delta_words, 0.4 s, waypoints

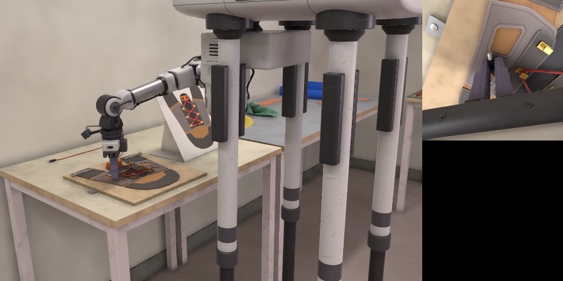R -320 480 1318, -1 100 0, -9 0 100, 9. Base. Camera 516, -1 27 96, 100 2 0

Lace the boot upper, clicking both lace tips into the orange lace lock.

R right 10 up 10 away 25 cw 17 close 8 B501501500
